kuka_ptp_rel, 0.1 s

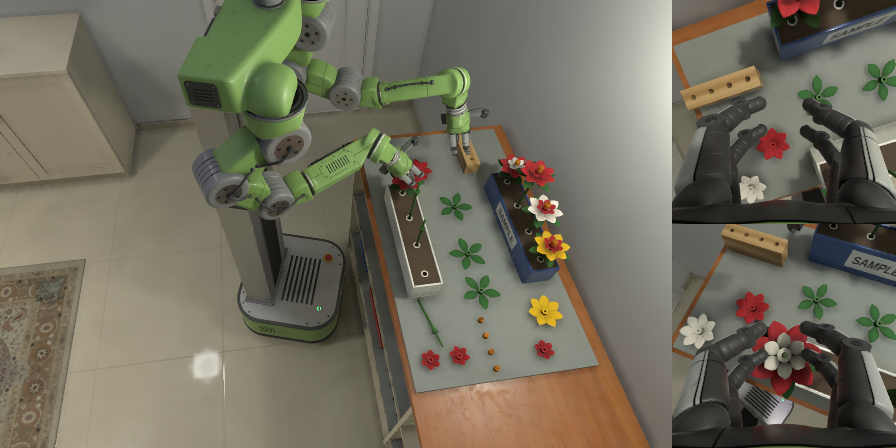R joints -38 -62 89 75 22 -75 109, 412 63 199, 48 39 -78, 63 -77 0, 36, tips 18 -26 146, 18 25 146, -18 28 146, -18 -28 146. L joints -2 -22 83 50 36 -111 125, 566 184 215, 34 -1 -94, -4 -100 0, 40, tips 18 28 147, 18 -28 147, -18 -28 147, -18 28 147. Torso joints 836. Base. Camera 301 -872 1314, -7 53 -85, 99 16 2

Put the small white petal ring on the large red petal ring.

R: PTP_REL {A1 0.05, A2 0.17, A3 -0.41, A4 0.47, A5 0.13, A6 -0.29, A7 0.06}
R: GRIP(38.7)
R: SET_thumb({thumb_x 0.0, thumb_y -2.5, thumb_z -0.5})
R: SET_index({index_x 0.0, index_y 2.4, index_z 0.6})
R: SET_middle({middle_x 0.0, middle_y 2.0, middle_z 0.3})
R: SET_ring({ring_x 0.0, ring_y -2.0, ring_z 0.3})
L: PTP_REL {A1 0.00, A2 -0.12, A3 0.53, A4 -0.39, A5 0.02, A6 -0.04, A7 0.02}
L: GRIP(39.3)
SET_torso({t1 -1.5})
